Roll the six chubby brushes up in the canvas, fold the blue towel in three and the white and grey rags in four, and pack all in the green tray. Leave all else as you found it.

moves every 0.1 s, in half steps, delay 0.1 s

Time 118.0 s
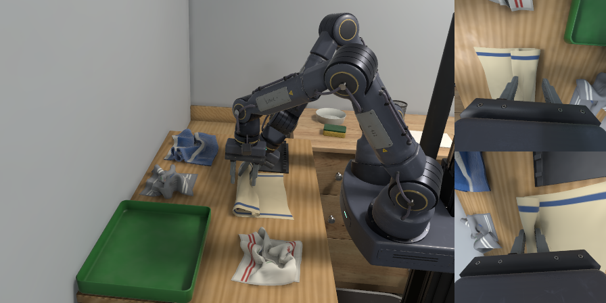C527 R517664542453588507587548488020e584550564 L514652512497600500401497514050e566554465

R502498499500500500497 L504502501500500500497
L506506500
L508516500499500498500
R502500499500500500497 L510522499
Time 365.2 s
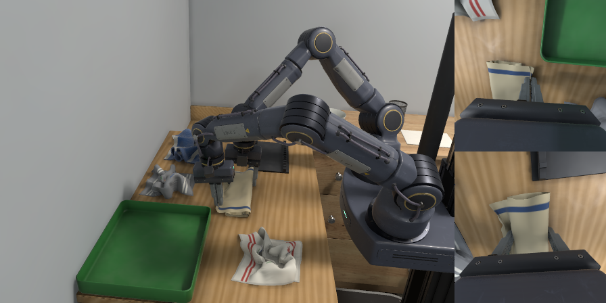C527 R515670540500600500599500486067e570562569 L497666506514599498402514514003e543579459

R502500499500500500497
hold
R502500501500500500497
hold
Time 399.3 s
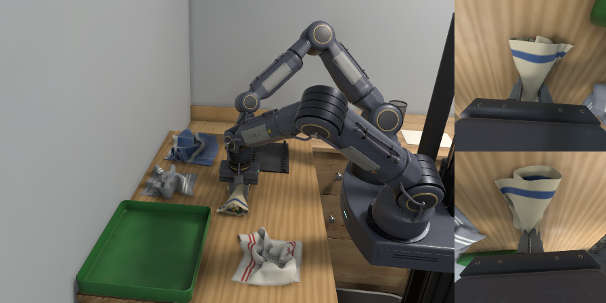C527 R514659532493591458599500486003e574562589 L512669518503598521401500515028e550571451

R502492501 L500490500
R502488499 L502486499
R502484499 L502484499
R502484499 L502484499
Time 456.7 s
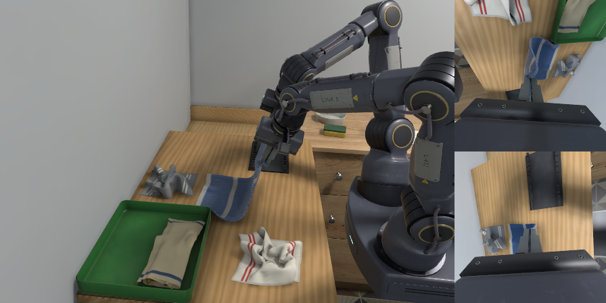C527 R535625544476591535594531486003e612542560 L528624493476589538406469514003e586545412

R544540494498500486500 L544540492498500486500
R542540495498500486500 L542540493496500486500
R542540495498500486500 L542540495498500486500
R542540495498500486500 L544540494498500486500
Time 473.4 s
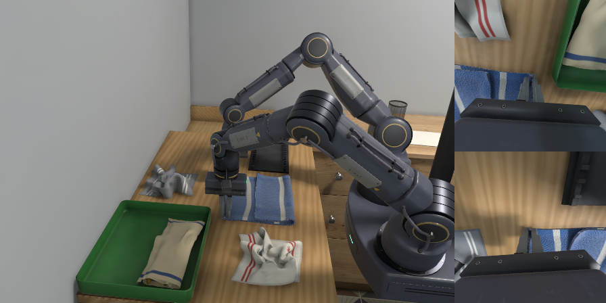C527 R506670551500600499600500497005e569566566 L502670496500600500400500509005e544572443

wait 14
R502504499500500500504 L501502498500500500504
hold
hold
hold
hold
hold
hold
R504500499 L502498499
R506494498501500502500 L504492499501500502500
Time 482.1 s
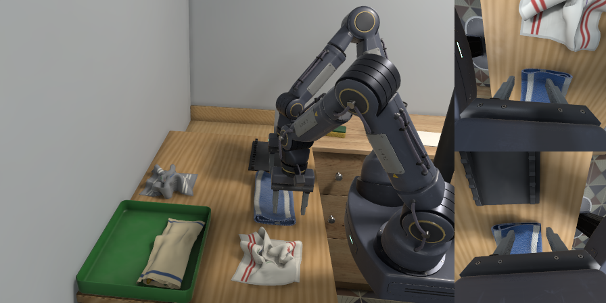C527 R549662545499600500600501492066e600547566 L546662491500600500400500509066e565552435

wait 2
R501500498498500501493 L502500499501500502494
R501502496497500503500 L501502502
R502504491493500506500 L501504504500500506500
R501506489490500509500 L502506506500500508500
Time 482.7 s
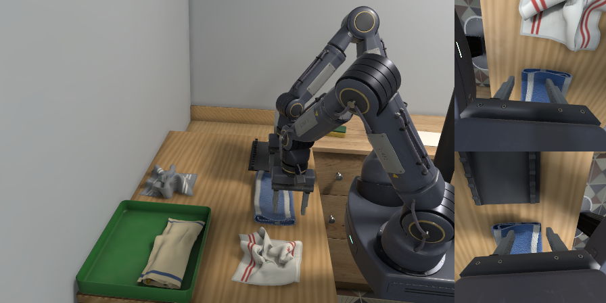C527 R549663545498600498600502492066e600547567 L546663491499600500400499509060e565552436

R501508487487500512500 L502510508501498512500
R500508485485500514500 L501512510501498512500
R501510489489500511500 L500512508501500510500
R502510491493500506500 L501512504
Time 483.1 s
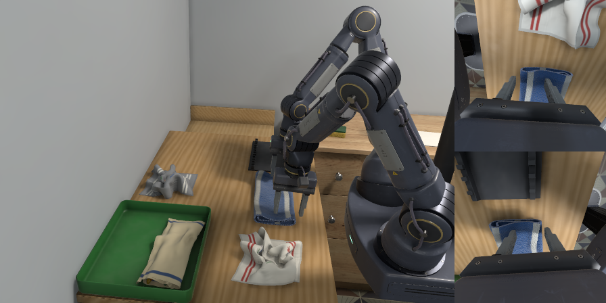C527 R549665542490599489599510492059e602547569 L546665493491600501401491508060e566551440

R501512496 L500512500
R501512498 L500512500
R502510499 L502510499
R501508498 L501508498
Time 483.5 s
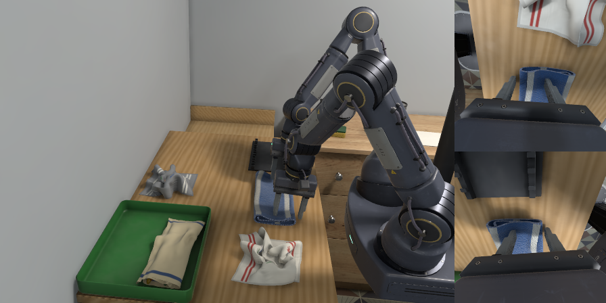C527 R549667542488598487599511492060e600548569 L546668494490599501401490509060e565552442

R502506499 L501506498
R502504499
hold
hold
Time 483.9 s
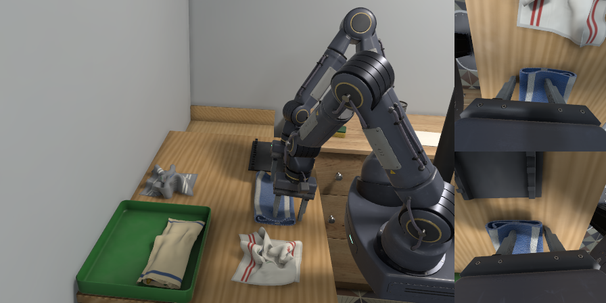C527 R549669542488598487599511492060e599549569 L546669493489599501401489509060e565552442

R500500500500500500497 L499502498500500500497
R500500500501500502500 L499502498501500502500
R498500499
R498500499501500502500 L500500500501498502497
R498502499499500502497 L498500501
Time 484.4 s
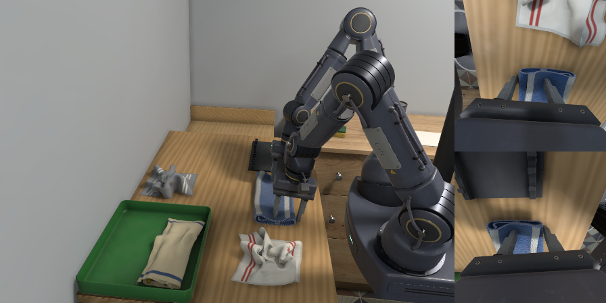C527 R548669542487598487599512492056e599549569 L545669493488599501401488509055e565552443

L498500499501500502497
R500500500501500502497 L498500499
R498500499 L499500498501500502497
R499500498501500502497 L498500499499500502500
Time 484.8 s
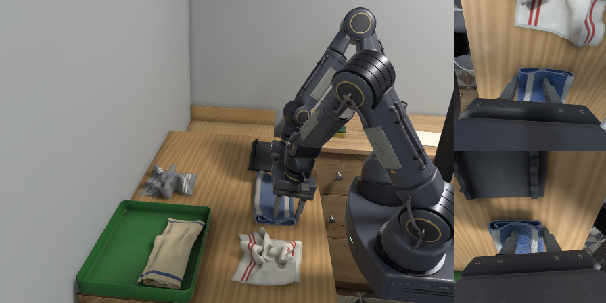C527 R548669542486598487599513492051e599549569 L545669493487599501401487508051e565552443

R498500499 L498500499499500502497
R498500501501500502497 L498500501501500502500
R498500499 L499500498501500502497
R499500498501500502497 L498500499501500502500
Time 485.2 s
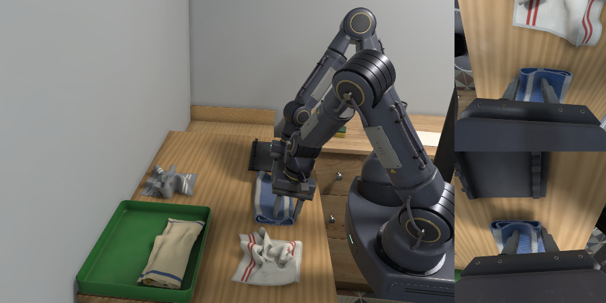C527 R547669542484598487599515492045e599548569 L544669494486599501401485508045e565552443

R498500499 L498500499501500502497
R498500501501500502497 L498500501501500502500
L500500500501500502497
R499500498501500502497 L499500498501500502500
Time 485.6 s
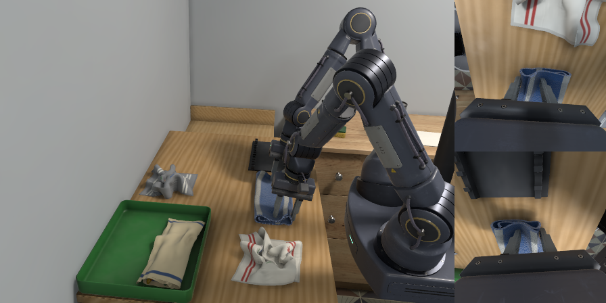C527 R546669542483598487598516492039e599548569 L543669494484599501402484508040e566551444

R498500499 L499500498501500502497
hold
hold
hold
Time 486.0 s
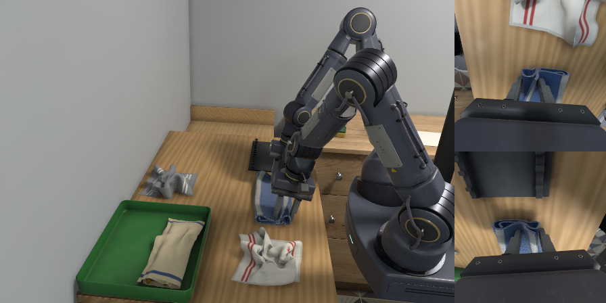C527 R546669542482598488598517492036e599548568 L543669494483598502402483508034e566551444

R500500500501500502497 L500500500500500500497
R498500501 L498500499501500502500
R498500501501500502497 L498500499501500502497
R498498501501500502500 L498500499499500502500
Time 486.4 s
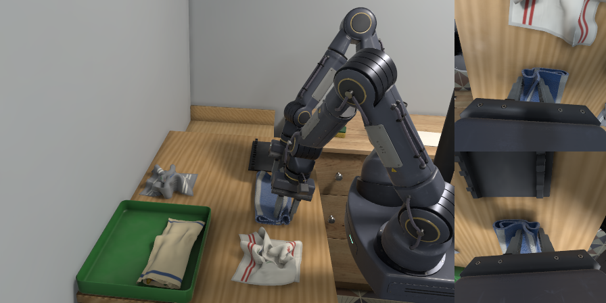C527 R545669542481597488598518492030e599548568 L542669494482598502402482508028e566551444

R498500499501500502497 L498500499499500502497
R498500499 L498500499501500502500
R498500499499500502497 L498500499501500502497
R496498499 L498500499501500502500
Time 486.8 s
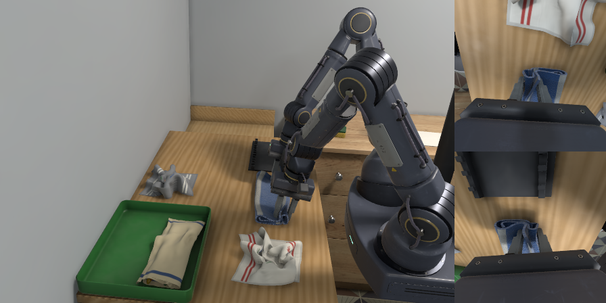C527 R545669542480597488598519492025e599548568 L542669494481598502402480508023e567551444

R498500501501500502497 L498500501501500502497
R498500501501500502500 L498498501501500502500
R498500499501500502497 L498498499501500502497
R496498499501500502500 L496500499501500502500
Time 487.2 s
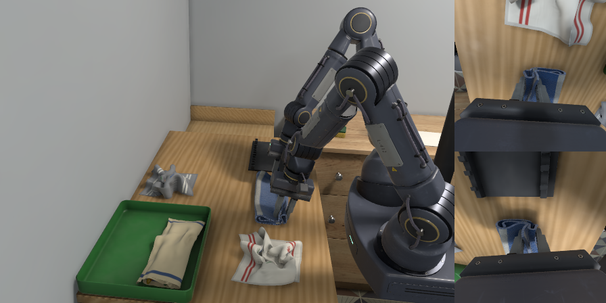C527 R544668542478597487597521492021e599548568 L541668494479598502403479508019e567551445

R496500499501500504497 L496500499501500502497
hold
R500500500501500502497 L500500500501500502497
hold
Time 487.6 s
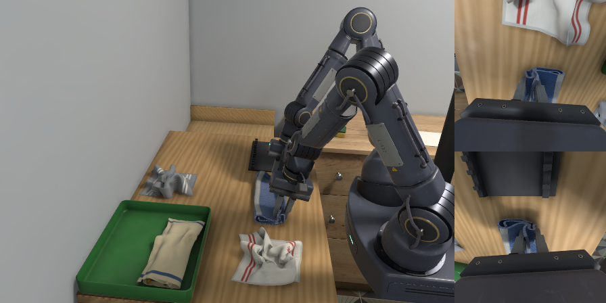C527 R543668542476596488597523492017e599548568 L540668494478598502403478508016e567551445

R500500500500500500497 L502502499501500502497
hold
hold
hold
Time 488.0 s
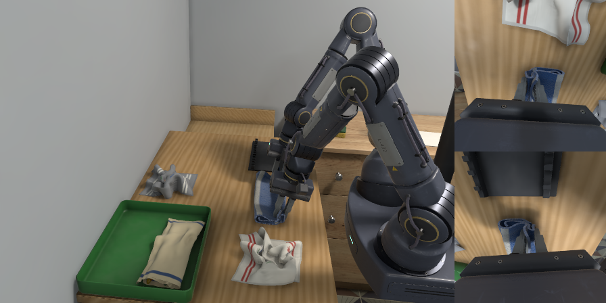C527 R543668542477596488597523492016e599548568 L540668494477597502403477508015e567550445

R502500499500500500494 L499500498500500500495
hold
L502502499500500500496
L502502499
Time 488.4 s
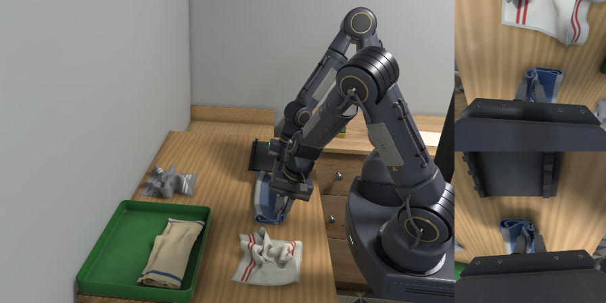C527 R543668542477596487597523492014e599548568 L540668494477597502403477508012e567550445

R502500499500500500495 L502502499500500500496
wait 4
R500496500 L499498498
R498490501 L498492499
R496480501501502502500 L496482499
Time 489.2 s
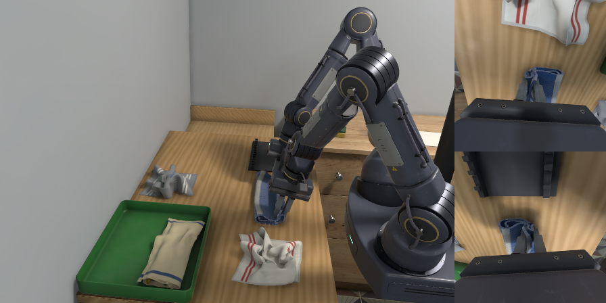C527 R543668542477596487597522492013e600548568 L540668494478597502403477508011e567550444

R492472502501502504500 L492470500499500502500
R490462501501500504504 L490460501499500504497
R485456500501500504500 L485456500501500504497
R482456496 L480456495501502504500
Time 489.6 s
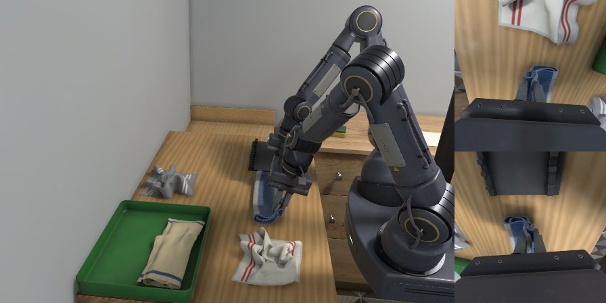C527 R541663543475596488597524491012e603547568 L538663494477597502403476508011e569549442

R477456492499502504500 L475456492499502504497
R467452486500502506500 L465452487500500506500
R460448482500500508500 L457448480500500508497
R456448477500500508500 L452450476500502508500
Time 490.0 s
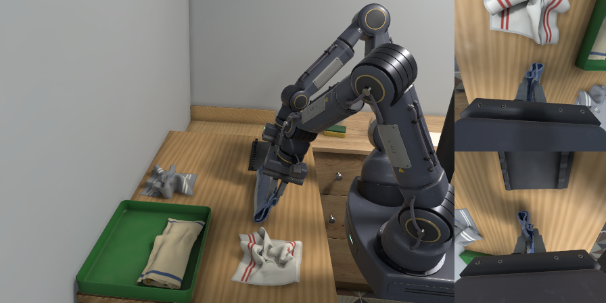C527 R535652541472595488596527490012e608545567 L531652492473596502404473509011e573547434

R453448473500502506500 L450450474500502508500
R453452471500502506500 L448452470502500506497
R452456468500500508500 L448456469502502506500
R448464462498500509500 L444462463500502508500
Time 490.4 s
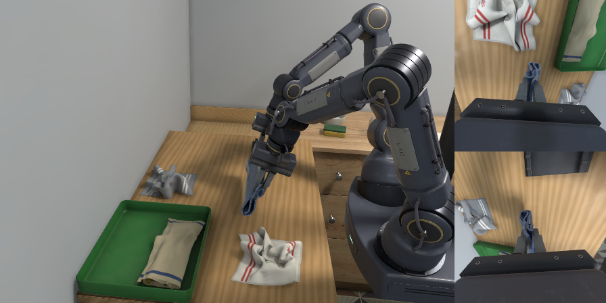C527 R525642536467594488594532490012e606545566 L520642487469595504406469510010e576546428

R443470457498502509500 L440470456500502508500
R441480452498502507500 L439480450500500508500
R440486446500500506500 L435488445500500508500
R442492445500500508500 L437492445500502508500
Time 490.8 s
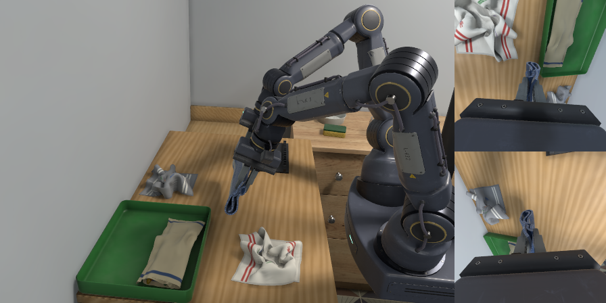C527 R514637528463592487593536489012e599546563 L509637479465593504407464511010e576546424

R441494443498500509500 L437494443
R441494443498500509500 L439496444502502506500
R441496443498500507500 L437496445500502508497
R441496443498502507500 L437494443500500508500
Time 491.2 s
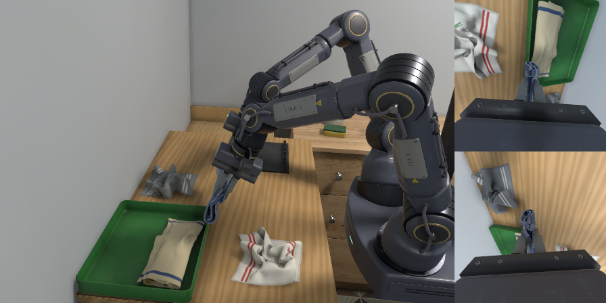C527 R500635515458590487591540489012e585550556 L494636467460592505409460512010e573549419

R441494443498502507500 L437494443500500508500
R440494446498500509500 L439496444502502506500
R440496448500500508500 L438496446500502506500
R439498452500500508500 L437498451500502508500
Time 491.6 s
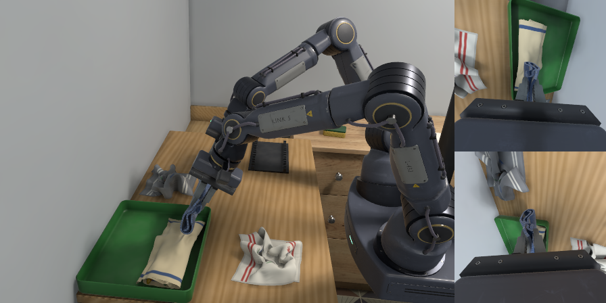C527 R487635503454588486589544488012e575555548 L480635455457590506411456512010e568552416

R440502456498500507500 L438504457500500508500
R441506464498500507500 L441506464500500508500
R443510472500500508500 L441510473
R444512478500500508500 L442512476502500506500
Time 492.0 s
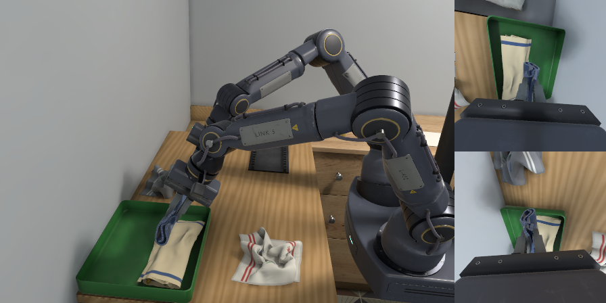C527 R474636494451586486587548488012e566562540 L467636446452588507413452513010e562558414

R443514480500500506500 L445514480502500508500
R441516481500500506500 L442516478500500508500
R443518482500500506500 L443516480500500506500
R445516480500500508500 L443516480500500506500
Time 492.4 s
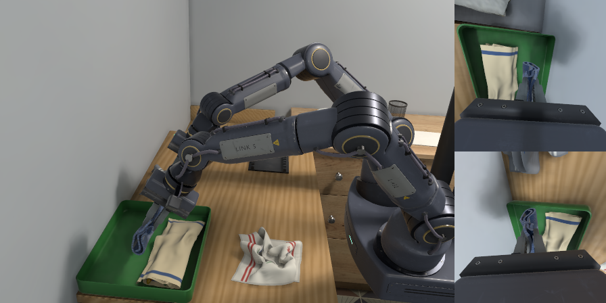C527 R461640490447584486585551488012e558571534 L454640442449586508415449512010e554565414

R445516480500500508500 L445514480500500506500
R450512483500500506500 L450514483500500506500
R457510487499500504500 L457512485502500506500
R471508491499500504500 L470508489
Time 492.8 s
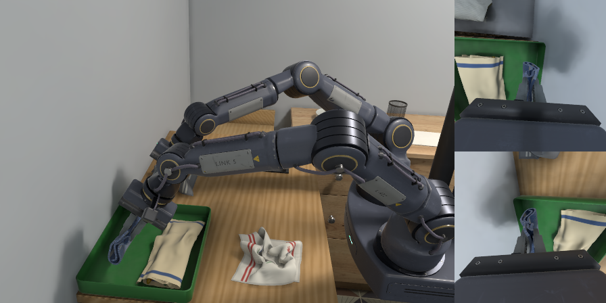C527 R450643486444582486583554488012e551582528 L443643438446584508417446512010e547573414

R484504494 L483502492499500504500
R493498498 L493498498
hold
hold
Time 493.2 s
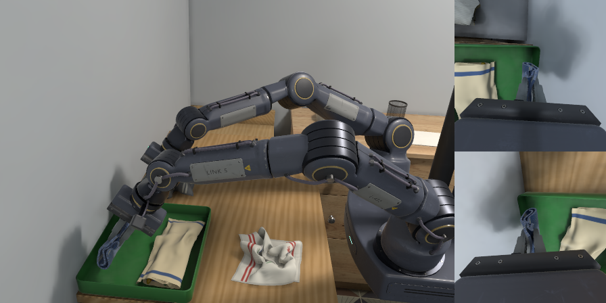C527 R446644485443581486582556488012e550586526 L439644437445583508418444512010e545575414

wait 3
R503498503 L503496503
hold
R503496503
hold
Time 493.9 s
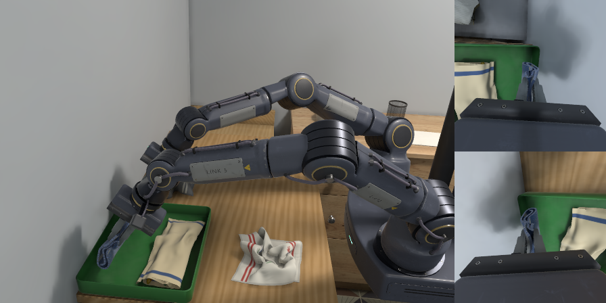C527 R446644485443581486582556488012e550586526 L439644437445583508418444512010e545575414

hold
hold
R503500503501500502500 L501498502
R501502502 L499502502501500502500
R497506503501500502500 L495506504
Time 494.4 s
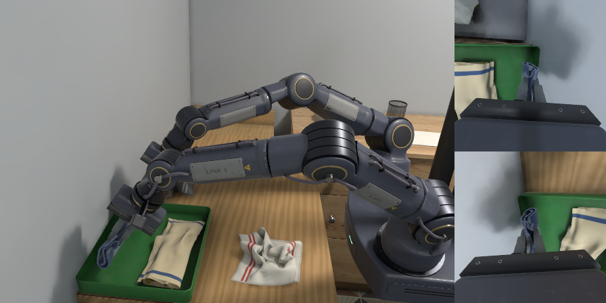C527 R446644485443581486582556488012e550585527 L439644437445583508418444512010e545575414

R493510504499500504500 L492510502501500504500
R489512505500500506500 L488512503500500506500
R486514504 L488514503
R486516504501500504500 L486516504501500504500
